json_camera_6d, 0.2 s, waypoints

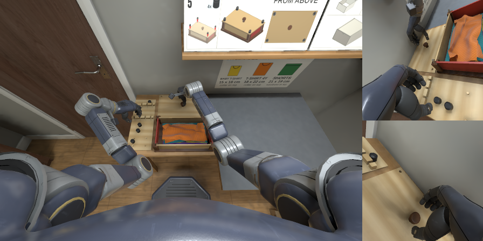R 7 -128 832, 0 50 87, -33 -82 47, 51, tips 15 14 125, 21 79 125, 4 80 126, -13 80 121, -28 81 109. L -249 -15 696, 0 49 87, -72 61 -35, 40, tips 15 -20 125, 21 -74 125, 4 -74 125, -13 -75 122, -28 -77 109. Base. Head 0 60. Camera 724, 0 -50 -87
{"right": {"position": [0.007, -0.128, 0.832], "rotation": [-0.946, 0.282, -0.163, -0.326, -0.819, 0.472], "gripper": 0.051, "thumb": [0.015, 0.014, 0.125], "index": [0.021, 0.079, 0.125], "middle": [0.004, 0.080, 0.126], "ring": [-0.013, 0.080, 0.121], "little": [-0.028, 0.081, 0.109]}, "left": {"position": [-0.249, -0.015, 0.696], "rotation": [0.699, 0.622, -0.353, -0.715, 0.607, -0.346], "gripper": 0.040, "thumb": [0.015, -0.020, 0.125], "index": [0.021, -0.074, 0.125], "middle": [0.004, -0.074, 0.125], "ring": [-0.013, -0.075, 0.122], "little": [-0.028, -0.077, 0.109]}, "base": [0.000, 0.000, 0.000], "head": [0.001, 1.048]}

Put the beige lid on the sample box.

{"right": {"position": [0.007, -0.127, 0.833], "rotation": [-0.946, 0.282, -0.163, -0.325, -0.819, 0.472], "gripper": 0.049, "thumb": [0.015, 0.015, 0.125], "index": [0.021, 0.078, 0.125], "middle": [0.004, 0.079, 0.126], "ring": [-0.013, 0.079, 0.121], "little": [-0.028, 0.081, 0.109]}, "left": {"position": [-0.249, -0.015, 0.696], "rotation": [0.699, 0.622, -0.353, -0.715, 0.607, -0.347], "gripper": 0.040, "thumb": [0.015, -0.019, 0.125], "index": [0.021, -0.074, 0.125], "middle": [0.004, -0.075, 0.125], "ring": [-0.013, -0.075, 0.122], "little": [-0.028, -0.077, 0.109]}, "base": [0.000, 0.000, 0.000], "head": [0.001, 1.048]}
